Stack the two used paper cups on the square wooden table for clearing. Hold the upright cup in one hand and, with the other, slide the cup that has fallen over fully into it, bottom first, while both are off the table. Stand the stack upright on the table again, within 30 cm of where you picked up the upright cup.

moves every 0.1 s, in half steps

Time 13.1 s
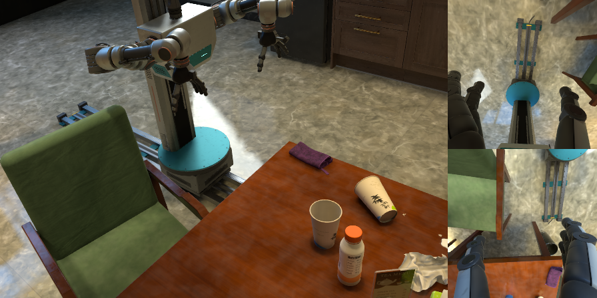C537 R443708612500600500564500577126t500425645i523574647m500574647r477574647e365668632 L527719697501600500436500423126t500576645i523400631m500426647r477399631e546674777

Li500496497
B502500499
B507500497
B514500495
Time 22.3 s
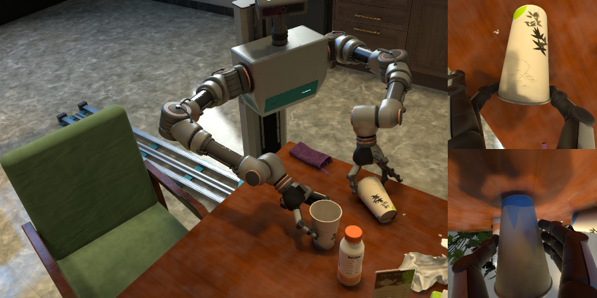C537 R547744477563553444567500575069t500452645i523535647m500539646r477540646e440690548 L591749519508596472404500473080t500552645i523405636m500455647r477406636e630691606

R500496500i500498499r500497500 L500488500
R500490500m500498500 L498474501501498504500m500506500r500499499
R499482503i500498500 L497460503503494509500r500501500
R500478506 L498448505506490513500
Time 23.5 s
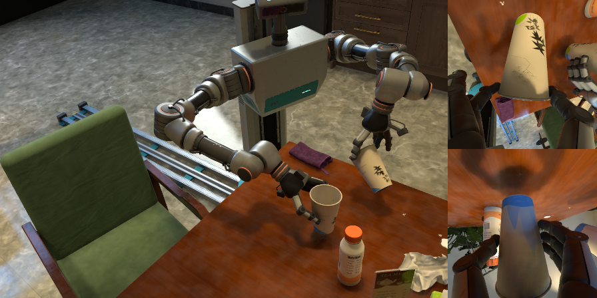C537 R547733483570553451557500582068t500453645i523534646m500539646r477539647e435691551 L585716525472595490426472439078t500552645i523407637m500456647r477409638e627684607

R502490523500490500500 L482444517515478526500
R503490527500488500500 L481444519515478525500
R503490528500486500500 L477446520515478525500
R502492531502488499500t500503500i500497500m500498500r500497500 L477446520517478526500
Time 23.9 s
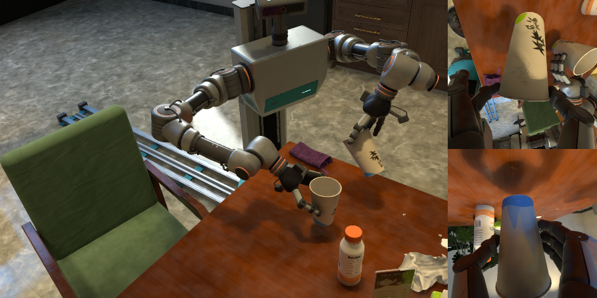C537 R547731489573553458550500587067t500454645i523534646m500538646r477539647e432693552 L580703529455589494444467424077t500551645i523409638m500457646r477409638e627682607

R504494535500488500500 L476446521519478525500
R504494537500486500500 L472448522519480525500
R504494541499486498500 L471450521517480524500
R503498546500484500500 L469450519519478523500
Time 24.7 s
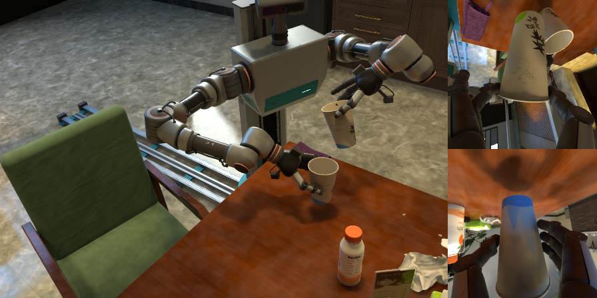C537 R549730511581553476529500596066t500454645i523533647m500537647r477538647e425696556 L566682537427568499483480403076t500550645i523409638m500457646r477409638e629681608

R507502570500482500500 L461470499524484526500
R506502574500480500500 L460478488524488526500
R505502568500480500500 L464488483520490523500
R506502559502484499500 L470494481517492519500
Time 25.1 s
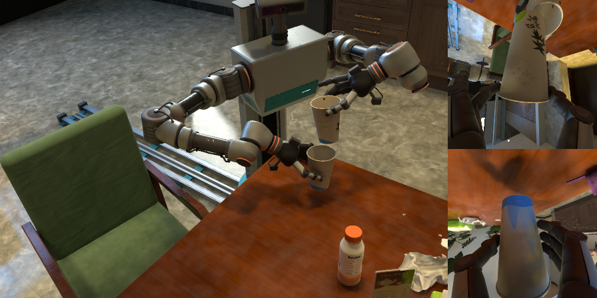C537 R551730526584553487516500599065t500454645i523533647m500537647r477538647e422698558 L557677534416554502495495400075t500550645i523409638m500457646r477409638e624685605

R506500547502488499500 L479498482512496515500
R504500530500492500500 L487502486508498510500
R501500515500496500500 L493502492504498505500t500496500m500507500
hold
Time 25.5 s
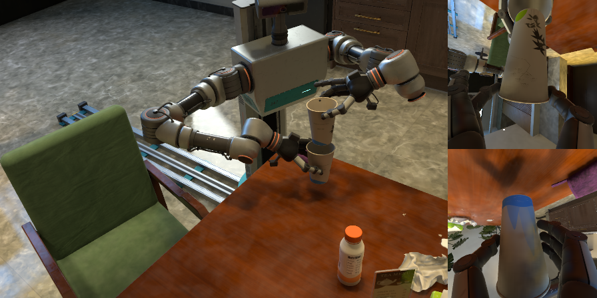C537 R551730532584553491511500599065t500454645i523533647m500537647r477538647e422699558 L554677532413548503496500400075t500550645i523409638m500458646r477409638e619686603

R500500500500498500500
hold
hold
L503502501501500502500
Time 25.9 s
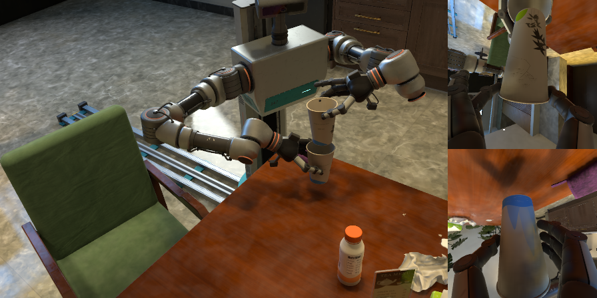C537 R551730532584553491510500599065t500454645i523533647m500537647r477538647e422699558 L554677532412548503497500400074t500550645i523409638m500458646r477409638e619686603

L503508501499500504500
L504520501499500504500
L504532501499500504500
L503546501499500504500
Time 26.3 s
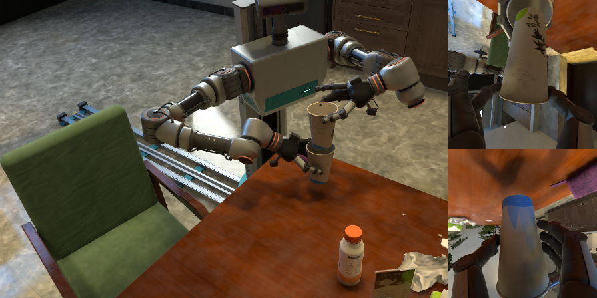C537 R551730532584553491510500599065t500455645i523533647m500537647r477538647e422699558 L555682532411545503497499400074t500550644i523409638m500459646r477409638e623691604

L503560501499500504500
L502572499
Rt500504500i500498500m500498500r500497500 L501576497
L499570498
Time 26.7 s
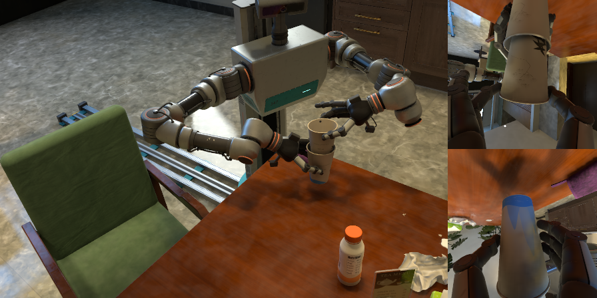C537 R551730532584553491510500599064t500455645i523533647m500537647r477537647e422699558 L555698532410544503497499400073t500550644i523410638m500459646r477409638e629703605

L500562500
L500550500
L499538498
L499528498
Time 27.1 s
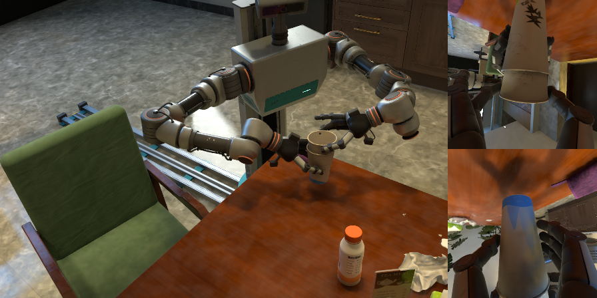C537 R551730532584553491510500599064t500455645i523532647m500536647r477537647e422699558 L555708531410544503496499400073t500549644i523410638m500459646r477409638e631710605

L500520500
L500514500
L500508500
L500504500
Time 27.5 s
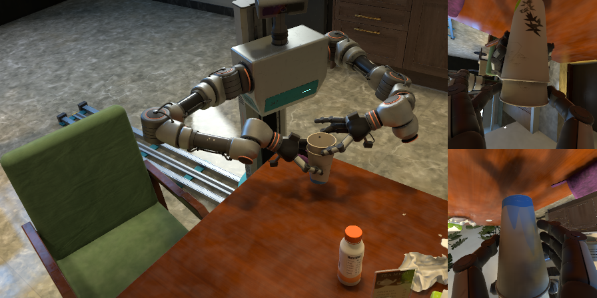C537 R551730532584553491510500599065t500454645i523533647m500537647r477537647e422699558 L555711532410544503496499400072t500549644i523410638m500459646r477409638e631712606

hold
hold
R500506500 L500508500m500503500
R500516500 L499516498502500499500t500499500m500501500
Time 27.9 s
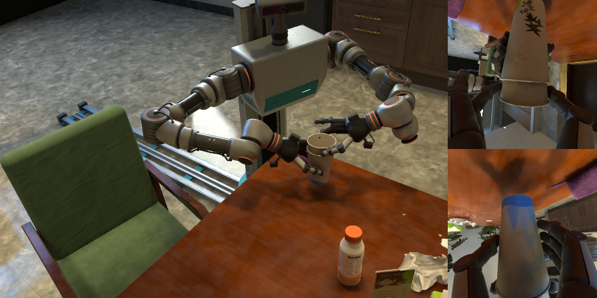C537 R551731532584553491510500599065t500454645i523533647m500537647r477538647e422699558 L555712532410544503497499400072t500549644i523410638m500459646r477409638e631712606

R500528500501500497500 L499528498t500501500m500499500
R500536500 L497538499501500497500t500502500m500499500
R497540499501500497500 L497542499t500503500m500498500
R497542499 L497540499t500503500m500498500
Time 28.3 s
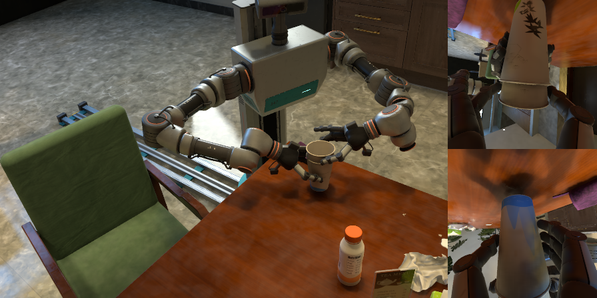C537 R551739532585552492510499599066t500453645i523533647m500537647r477538647e421702558 L555720531411545503496500400076t500551645i523410638m500457646r477409638e631716606

R498536501 L499532498t500506500i500498499m500493500r500498499
R500526500 L499524498501500497500t500510500i500493495m500487500r500493495
R500514500 L500516500t500513500i500491493m500483500r500491493
R500508500 L500508500t500512500i500492493m500485500r500492493
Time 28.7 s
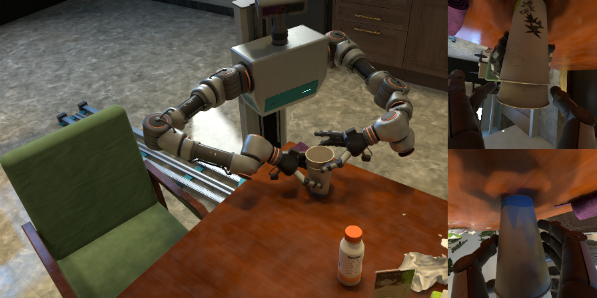C537 R551744532585551492510499599068t500452645i523533647m500538647r477539647e422705558 L555725531411546504496501400100t500561645i523403634m500443647r477403633e631719606

Li500494495m500490500r500494495
Li500496497
hold
Lt500500501i500499499
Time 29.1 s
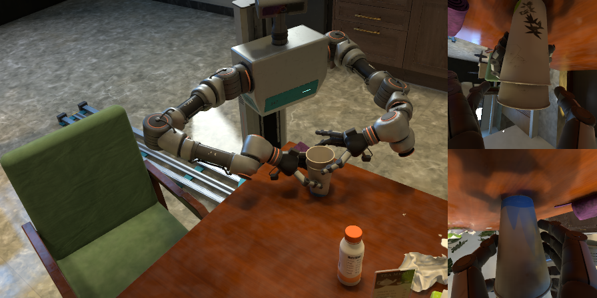C537 R551744532585552492510499599068t500452645i523534647m500538647r477539647e422705558 L555725531411546504496501400113t500566645i523397629m500436647r477398630e631719606

Rt500505500i500498499m500498499r500497499 Lt500499500
Rt500502500i500499500m500499500r500499500 L502498499t500499500
Rt500499500i500501500m500501500r500501500 L506496500i500497497
Rt500499500i500501500r500501500 L511492501
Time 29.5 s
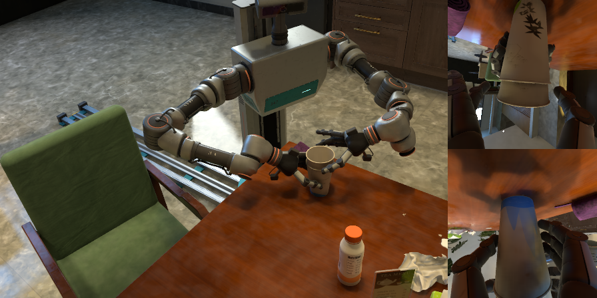C537 R551744532585552492510499599071t500451645i523534647m500539647r477540647e422705558 L556725531411546504496501400112t500565645i523400632m500436647r477398630e631718606

Rt500498500i500502500m500502500r500502500 L515490499i500496496
Rt500498500i500503500m500503500r500503500 L520486497
Rt500494500i500507500m500507500r500507500 L525484498
Rt500490500i500518500m500514500r500513500 L525482500
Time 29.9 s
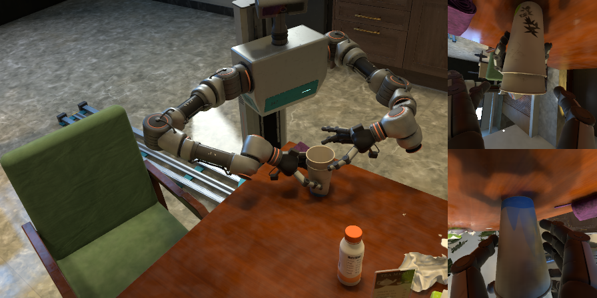C537 R551745532585552492510499599078t500448645i523539647m500543647r477544647e422705558 L560721531411546504496501400112t500565645i523400632m500436647r477398630e633716607

Rt500486500i500522500m500518500r500517500 L525482500
R498498501t500490500 L525482500
R496496501t500495500 L525482500
R488490502t500499500 L525480500
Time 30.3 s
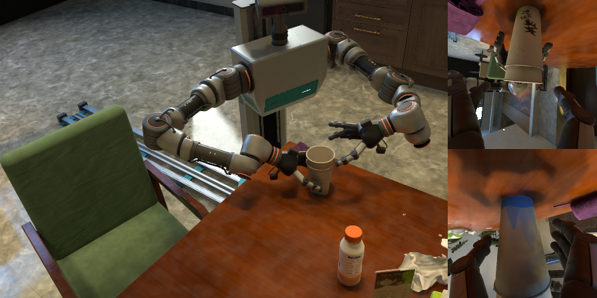C537 R551744532585552492510499599104t500437645i523558647m500559647r477559647e421705558 L565718531411546504497501400112t500565645i523400632m500436647r477398630e634714607

R477482502t500501500 L527478499
R463470502t500501500 L529474498
R451460504 L529472498
R443452507 L529472498
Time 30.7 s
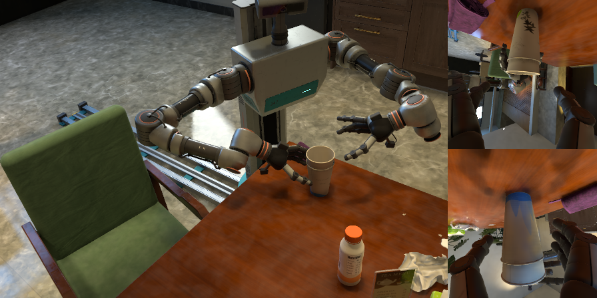C537 R541736533585552492510499599103t500439645i523559647m500559647r477559647e414705564 L573711530411546504497501400112t500565645i523400632m500436647r477398630e635710607

R439450506502500499500 L527472499
R444454504 L525474500
R453462506 L523478498
R467472503 L516484499
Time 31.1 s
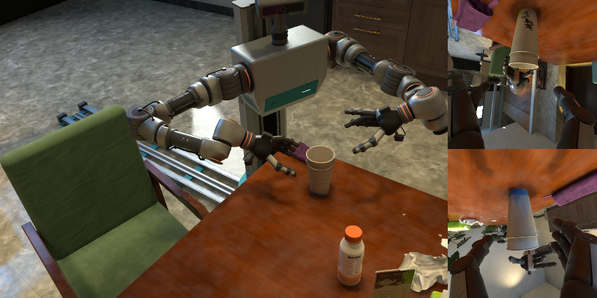C537 R530727534585551492510498599103t500439645i523559647m500559647r477559647e406705574 L578706530411546503497501400112t500565645i523400632m500436647r477398630e635706607

R479482501 L510490499
R489492499
hold
R500500500
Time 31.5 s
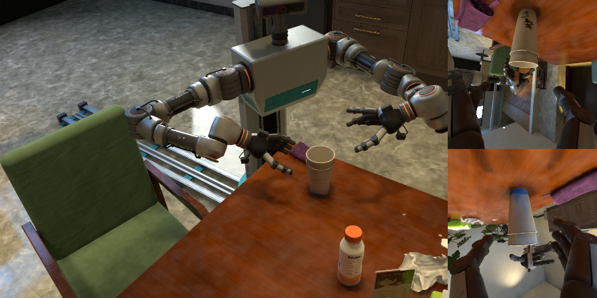C537 R527725534585551492510498599103t500439645i523559647m500559647r477559647e404705577 L579705530411546504496501400112t500565645i523400632m500436647r477398630e635705607

hold
hold
hold
hold
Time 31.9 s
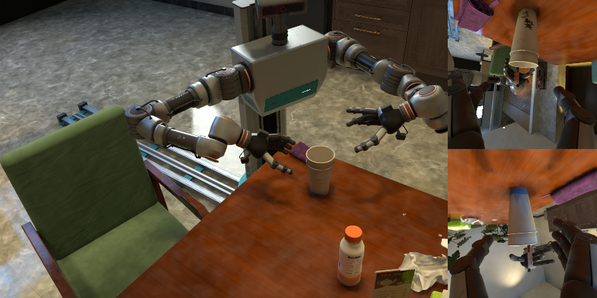C537 R527725534585551492510498599103t500439645i523559647m500559647r477559647e404705576 L579705530411546504496501400112t500565645i523400632m500436647r477398630e635705607

hold
hold
hold
hold
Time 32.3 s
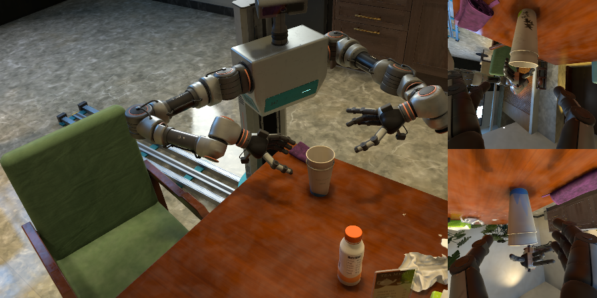C537 R528725534585552492510498599103t500439645i523559647m500559647r477559647e404705576 L579705530411546504496501400112t500565645i523400632m500436647r477398630e635705607

hold
hold
hold
hold
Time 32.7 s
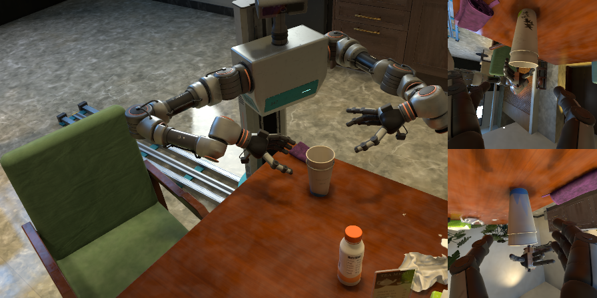C537 R528725534585552492510498599103t500439645i523559647m500559647r477559647e404705576 L579705530411546504496501400112t500565645i523400632m500436647r477398630e635705607

done
